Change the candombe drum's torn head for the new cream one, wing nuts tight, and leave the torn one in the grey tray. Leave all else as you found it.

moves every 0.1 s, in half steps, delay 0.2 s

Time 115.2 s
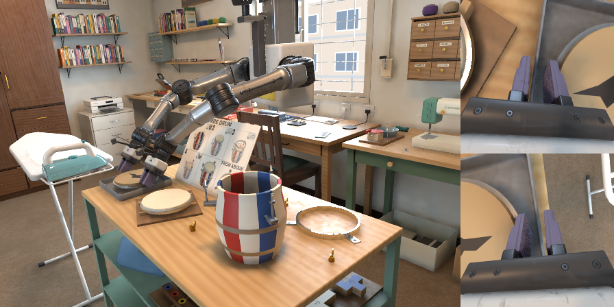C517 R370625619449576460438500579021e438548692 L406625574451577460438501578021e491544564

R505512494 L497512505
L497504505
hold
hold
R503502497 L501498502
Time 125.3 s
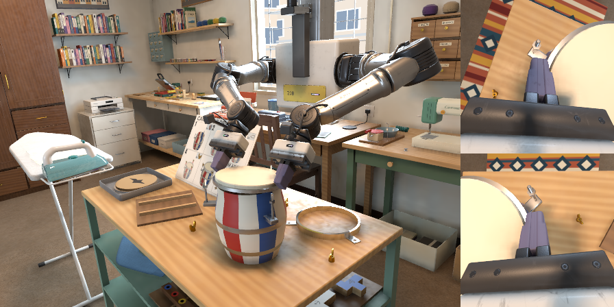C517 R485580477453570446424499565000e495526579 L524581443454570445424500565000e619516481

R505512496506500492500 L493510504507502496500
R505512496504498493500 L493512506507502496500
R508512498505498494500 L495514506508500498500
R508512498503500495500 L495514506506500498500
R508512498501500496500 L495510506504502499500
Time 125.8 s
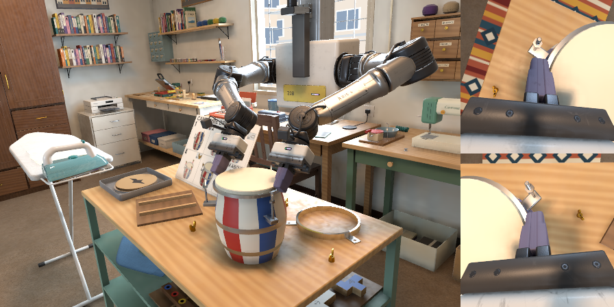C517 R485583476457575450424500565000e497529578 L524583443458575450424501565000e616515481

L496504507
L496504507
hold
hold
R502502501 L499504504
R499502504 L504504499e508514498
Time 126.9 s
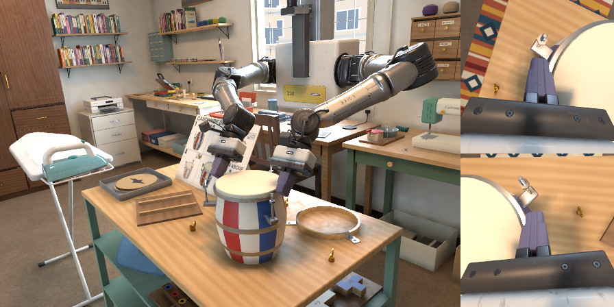C517 R484584478459576451424501565000e496529579 L525585442458577452424500565000e618518481

R506436519512484507510 L503444524512486505510
R515438537524468512507e471438523 L508450554522470512507
R520444554536452516508e467432531 L509458581534454517508
R524452568541442519500 L512466597541442517500
R528458573541436519510 L510470603543436519506
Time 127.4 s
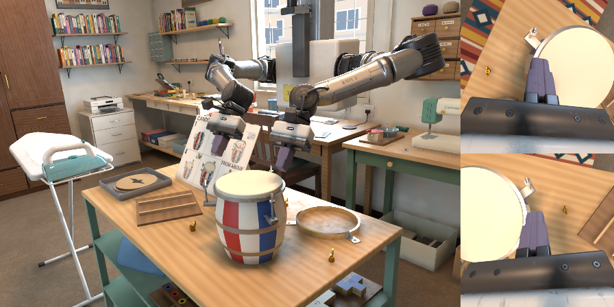C517 R486568484462580454414487549000e491517583 L527571451461580455414487550000e622512482

R529464577541434517500 L511486599541434517500e492488502
R532472580540432515503 L511502595540432515507e488492501
R533482582539432513500 L512520588539430511500
R531488585536430510503 L510538583536430510503
R532496587536428508500 L508560577534428509500
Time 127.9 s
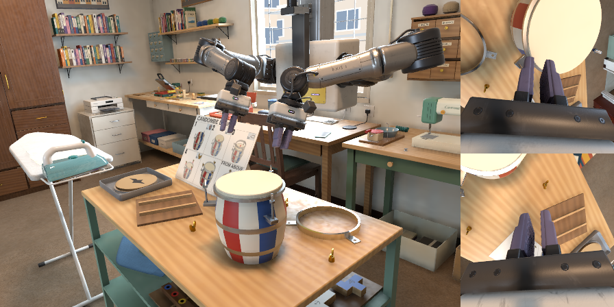C517 R495557507473591468410464475013e479500597 L530567480473591468410465476012e622510482

R535504590533428507503 L508576571533428507503e470534496
R536510592531428505500 L509588566531428505500e468542497
R536510592530426502503 L511594564530426504503e468548499
R536512592529424500500 L508596562527424500500
R536512592527424498503e472502540 L508596562525424499503
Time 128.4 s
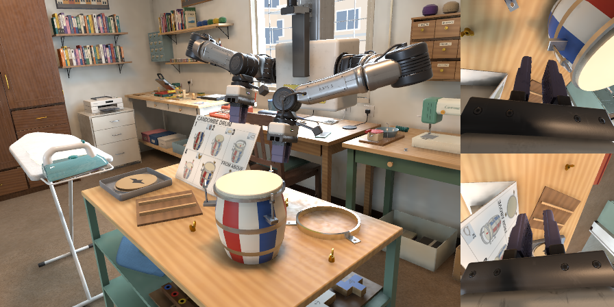C517 R504557529483596480447474420022e472496607 L532585497483597480446474420021e616517481

R536510592524424495500e473500537 L508594562524424497500
R534512588521426494500 L509592560521426494503
R530512581519434492500 L510584553517434493500
R527508569515444494503 L507570546513444494500
R521506548511458495500 L505550532509460495500
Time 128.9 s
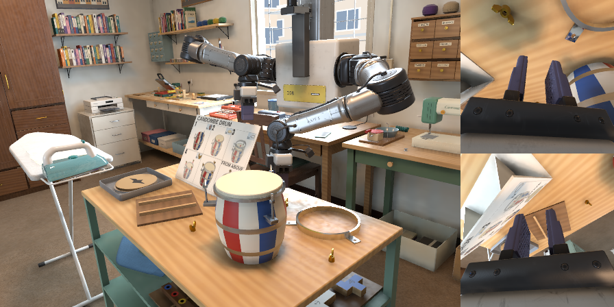C517 R513560553495600494513494401025e465497617 L535612514496600495513495401027e606534483

R513504530507474494500 L503532518505474496500
R506504513503488497500 L500514508503486497500
R501502504502496499500
hold
hold
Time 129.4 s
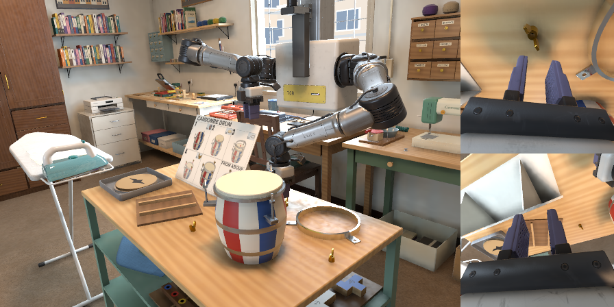C517 R517561563500600500540500408028e462500622 L536622521501600501540500408027e602544485

B500501499
B500507495
B501516490
B502525484
B503533479
B503540474
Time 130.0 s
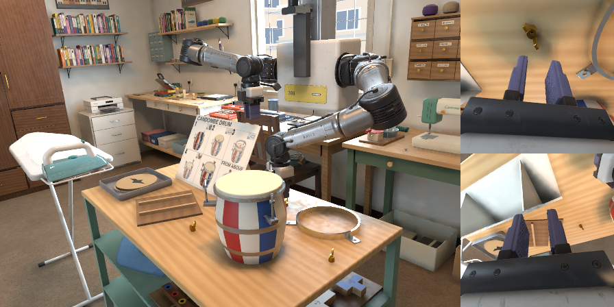C517 R518561562500600500539500408028e464500621 L536622520500600501539501408027e602544482

B501547470
B500553467
B500558464
B498562461
B496565458
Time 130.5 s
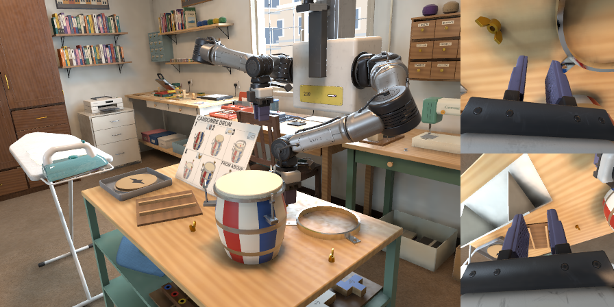C517 R528561550500600500527500404028e483500615 L541622506501600501528500404027e602544459

B494567457
B491568457
B489568457
B488566457
L500500500 B486562459
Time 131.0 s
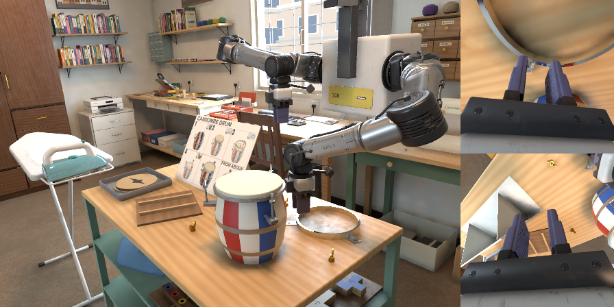C517 R542561536500600500513500401028e505500608 L548622490501600500513500401027e602544438

B484558462
B484554464
B484549467
B484542471
B486535476
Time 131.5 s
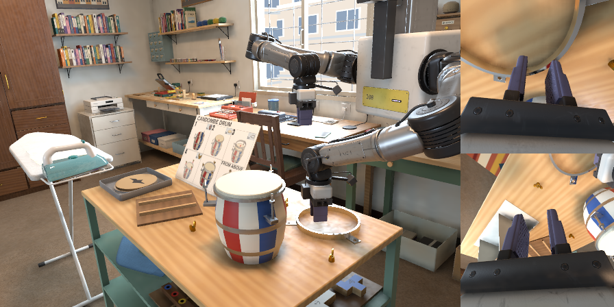C517 R559561523500600500498500400028e533500599 L558622476501600500498500400027e603544416

B489528481
B491520486
B494512491
B498505496
hold
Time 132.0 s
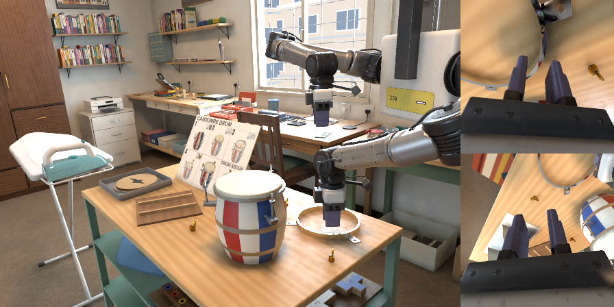C517 R569561515500600500489500401028e550500594 L564621469501600500489500401027e604544405

hold
hold
hold
hold
hold
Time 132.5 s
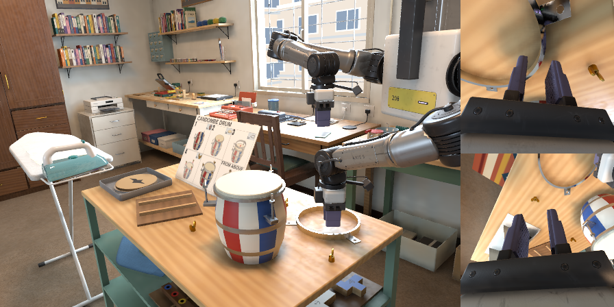C517 R569561515500600500488500401028e551500594 L564622469501600500488500401027e603544405

hold
R500524500
R499552498 L499500498
R501584498 L501500498
R501606498 L501500498
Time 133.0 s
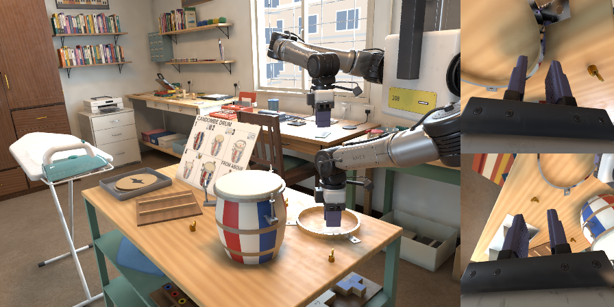C517 R569563515500600500488500401028e551501593 L564622469501600500488500401027e603544405

R503618497e487568479 L501500498
R501622496e490570480 L501500496
R501622496e495574475
R501620498
R501606498 L500500500
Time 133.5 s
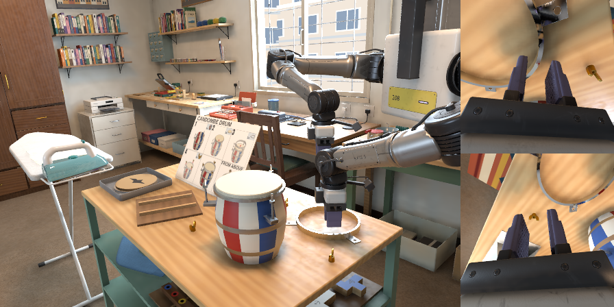C517 R570592514500600500488500401028e548518588 L565622468501600500488500401027e604543404

R500588500 L499500498
R500564500
R499540498
R500518500
R500504500 L500500500
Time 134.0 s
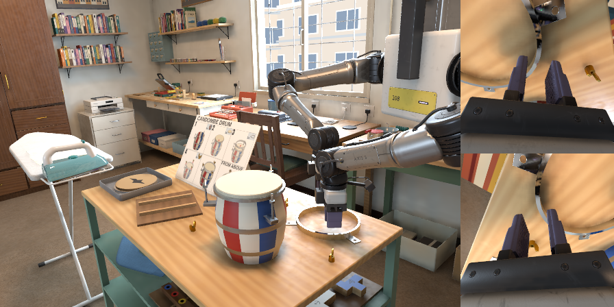C517 R570620514501600500488500401028e548537583 L565622468501600500489500401027e604544404

hold
R500500500
R500504500 L502504499
R500524500 L501522498
R499544498 L499542498
R501546498 L502544499
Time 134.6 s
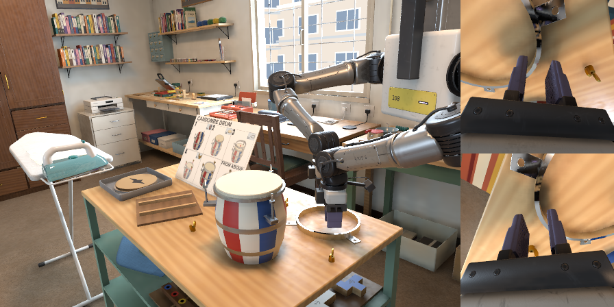C517 R570622514500600500488500401028e548539583 L565622468501600500488500401027e604545404

R500536500 L502536499
R498518501 L500520500
R500506500
hold
R500500500500500500472 L499500498500500500472
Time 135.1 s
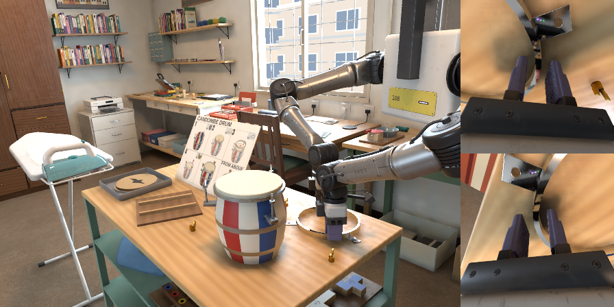C517 R570631513500600500488500401028e549545582 L565631468501600500488500401027e604549406

hold
hold
hold
hold
hold
hold
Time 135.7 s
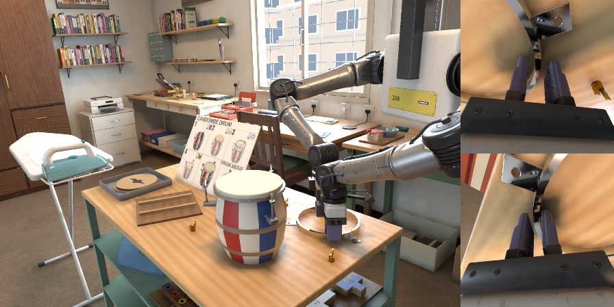C517 R570631513500600500488500401010e549545582 L565631467501600500488500401020e604549406

hold
hold
hold
R501476502 L499474498
R501446502e492456507 L499446498
R498418501 L497418497e503450482
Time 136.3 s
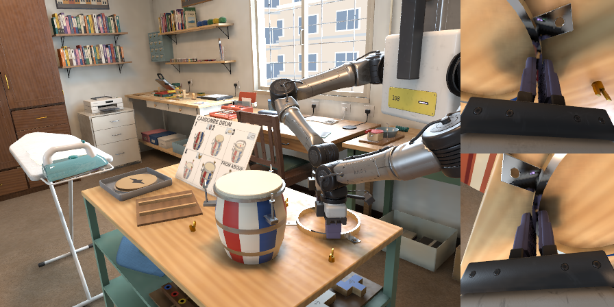C517 R570631513500600500488500401008e549545582 L565631468501600501489501401008e604549406

R498400501 L497398497e503440482
R499388502 L497386497e507438481
R499386502 L499384498e509440483
R499386502 L499384496e509440487
R498386501 L497384497e507436489
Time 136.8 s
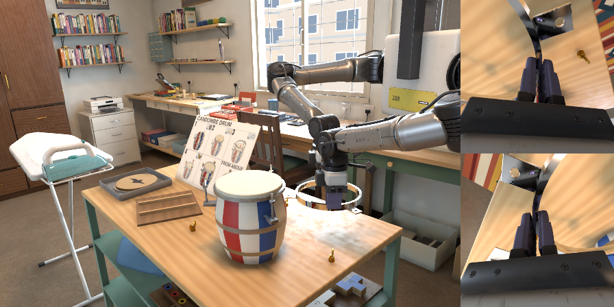C517 R570602513500600500488500401008e547524585 L565602468501600501488501401008e606533401

R491386498 L491386492
R482390495 L480388489
R459404483 L458402477
R435422471 L433422465
R413454461 L412452455e484476517
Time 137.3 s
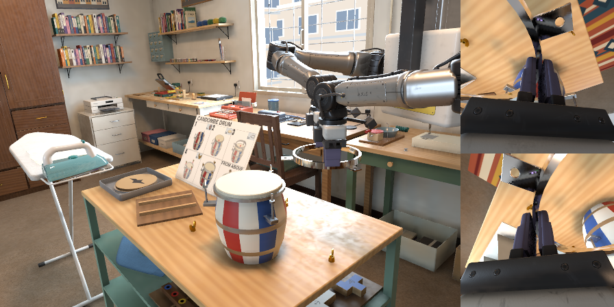C517 R567575512500600500488500401008e549509589 L562575466501600501488501401008e607521399

R400482457 L400480450e476488524
R395500454 L395498448e471502527
R395508454 L393506448e461508537
R394512452 L392510446e458514542
R395512454 L395512448e456514549
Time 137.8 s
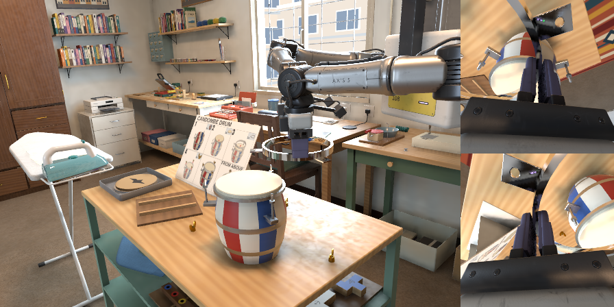C517 R539567499501600500488500401008e549509579 L534567453502600501488501401008e600517407

R397512455 L397512449e452514558
R401514456 L402512450e451516567
R421522467 L422520461e455518566
R446532479 L446532472e466518554
R472538490 L472536483e484524530
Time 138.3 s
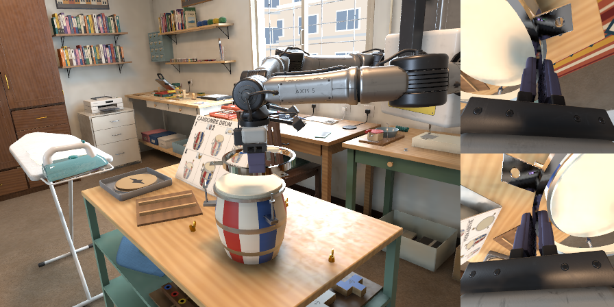C517 R515569488501600500488500401008e551515562 L509570442502600501488502401008e589520419

R489532497 L489530491e495516512
R496522501 L496520495
hold
hold
hold
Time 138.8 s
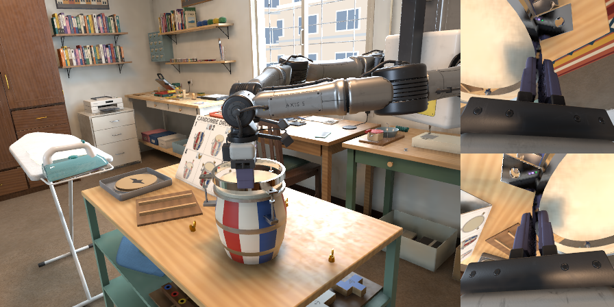C517 R510577485500600500488500401008e553522554 L504578440501600501488501401008e584525427

R499502502500498500500 L499500496
R497504503 L501502496498498501500
R497506503 L501504496
R499510502500498500500 L501508496498498501500
R499512502 L499510496
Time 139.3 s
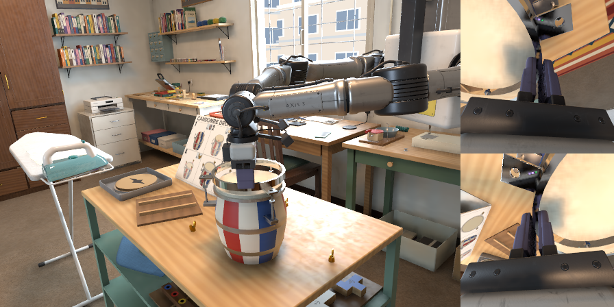C517 R509577485500600500489500401008e553522554 L504578440501600501489501401008e584525427

R499512502 L499510496
R499510502 L499508496
R499510502 L499510496
R499510502 L499510496
R499512502 L499510496
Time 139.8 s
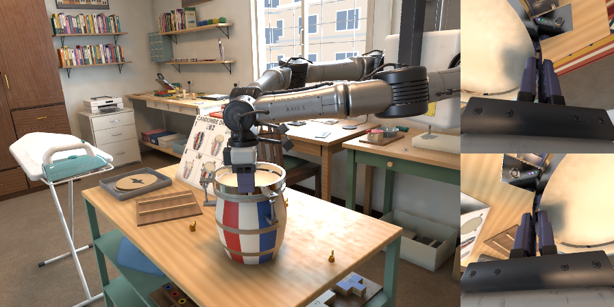C517 R509580485500600500489500401008e553524554 L504581440501600501489501401008e584527427

R499512502 L499510496
R499510502 L499510496
R499508502 L499506496
hold
hold
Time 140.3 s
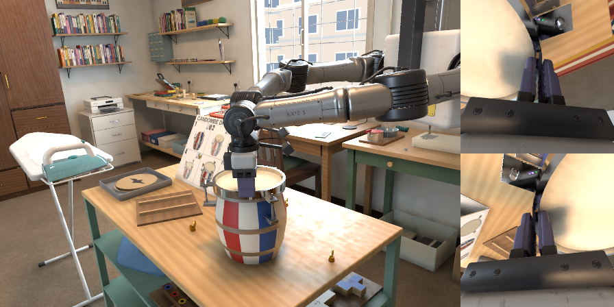C517 R509582485500600500489500401008e553525553 L504583440501600501489501401008e584528427

hold
R500500500500500500500 L500500500500500500500
hold
hold
hold
R500500500500500500520 L500500500500500500520
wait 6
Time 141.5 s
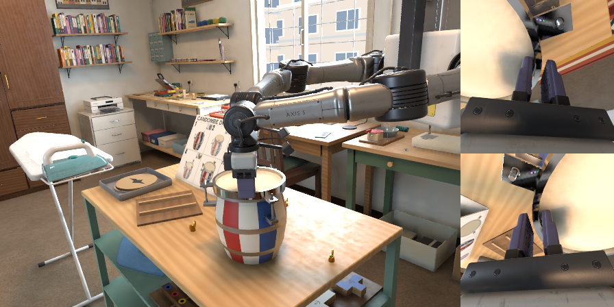C517 R509583485500600499489499401020e553525553 L504583439501600500489501401020e584528427

hold
R501492502 L500492500
R499474504500498500500 L502472499500498500500
R504462513500494500500 L512458499500492500500
R519466528500484500500 L539464499500482500500
R538484549500472500500 L574482503500472500500
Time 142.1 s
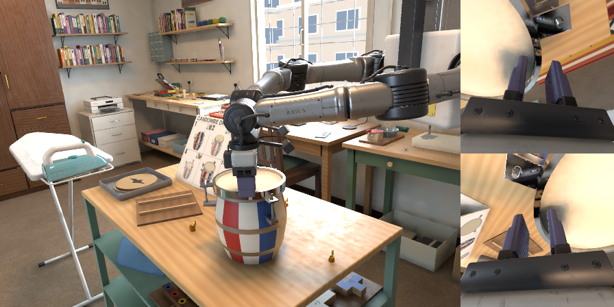C517 R509579486500600499490499400028e552522556 L505579440501600500491501400028e585525425

R556508571500458500500 L604496507500462500500e572482406
R566528583502448499500 L621510506499452498500e578486410
R565554585502442499500 L623530505499444498500e579502420
R561576578499438498500 L616554505501438498500e571516435
R553592568499440498500 L598584506502438499500
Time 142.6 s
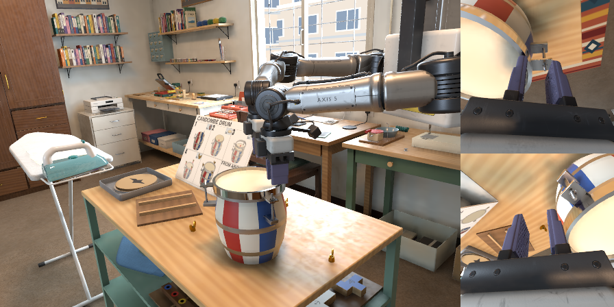C517 R520578500500600500521500402028e548518576 L526576440500600500520500402028e600521406

R546604557502444499500 L575606505500440500500
R540608551500444500500 L556620504499442498500
R536606546499448498500 L540622503501448498500e510554497
R531594541500454500500 L532610503502456499500e508548500
R526576532500462500500 L525592501500462500500e505544503
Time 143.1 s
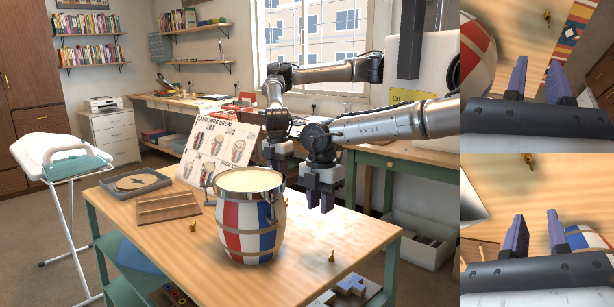C517 R535607520500600499573500432028e548533596 L551603442501600500573499432028e613534395

R518552524500474500500 L519566501500472500500e503532503
R511532516500484500500 L511540501500484500500
R504514505 L504516499
hold
R499500498500500500500
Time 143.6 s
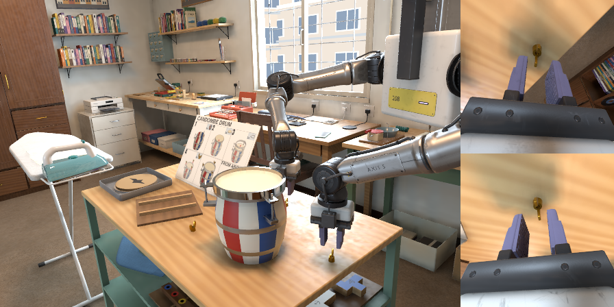C517 R541622527500600500589500454028e549540599 L557623442501600500589499454028e614542396

R500500500
R500504500 L501506502
R500520500500502500500 L501520502500498500500
R499534498500502500472 L501532502500496500472
R501534498500502500500 L501534502
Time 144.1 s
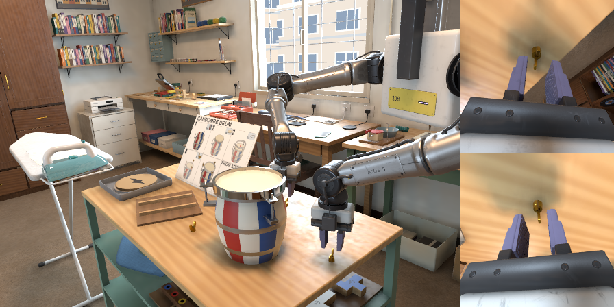C517 R541623526500600500589500454028e549540599 L557624442501600500589499454028e614542396

R500524500 L500526500
R500512500 L500512500
L500504500
hold
hold
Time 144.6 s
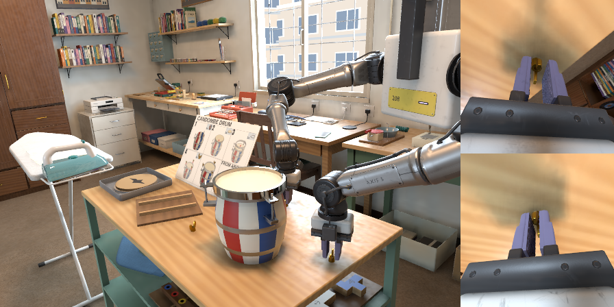C517 R541630526500600500588500453005e550544597 L557630443501600501589499455014e613546397

hold
hold
R498474499e496478499 L498476499500498500500
R495446491 L493448498500494500500
R485422469500502500500 L478418496500484500500
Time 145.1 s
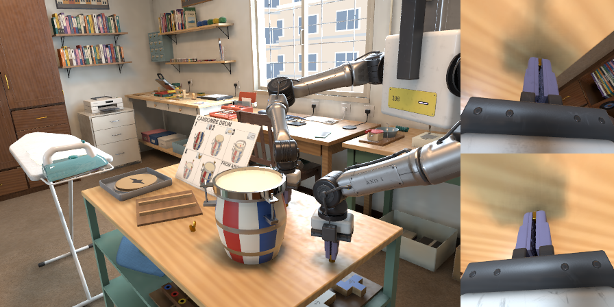C517 R541630526500600500588500453003e550544597 L557630442501600500589499455003e613546397

R479406450502504499500 L465398494500476500500e493450496
R474396439500506500500 L458388492500470500500e489444499
R472394435500506500500 L455384490500466500500e490448501
R474394435500504500500 L453386491499464498500e485448506
R474394435500504500500 L447390491498464499500
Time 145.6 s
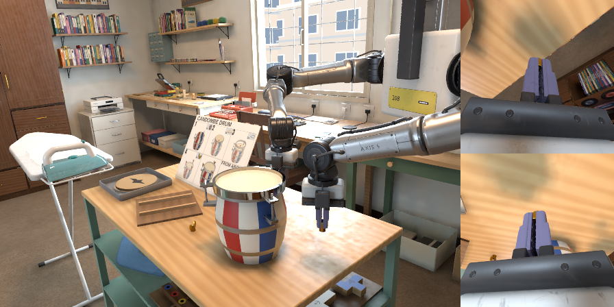C517 R536605515500600500587500450003e548532592 L549604441500600501597500475003e613535395

R472396433500506500500 L432398489498464501500
R472402433500506500500 L419414487500462500500
R472420433500504500500 L416440485500466500500
R473444437500504500500 L421466486498472501500
R481478449500504500500 L438486489498480501500
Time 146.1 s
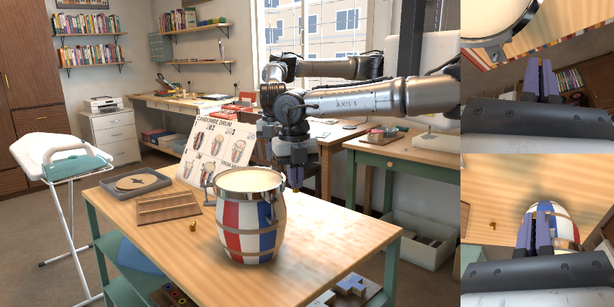C517 R527575494501600500584500446003e549517573 L528575437501600501599499513003e602522404

R488502466 L458498494499488502500
R495510485 L480502497501494502500
hold
hold
hold
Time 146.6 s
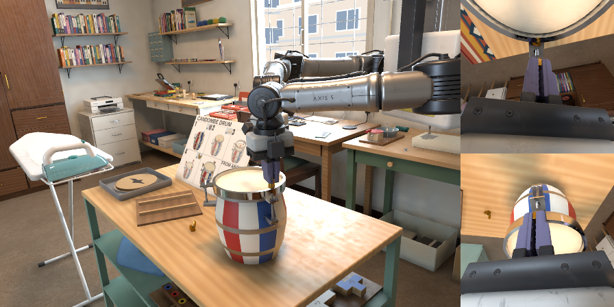C517 R525573486501600500583499444003e550517563 L519573436501600501597499524003e596522410

L500502500
R499504498 L499506498e502496499
R498508499500502500500 L501508498
R499512498 L502510499
R500512500 L502512499
R500510500 L500510500
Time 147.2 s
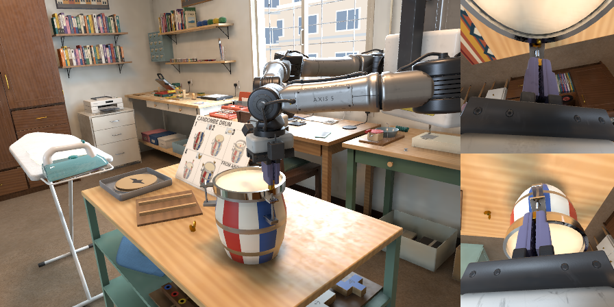C517 R524574486501600500582500443003e550518563 L519574435501600501597499524003e596522410

R500510500 L500510500
R500510500 L500510500
R500510500 L500510500
R500510500 L500510500
R499510498 L500510500
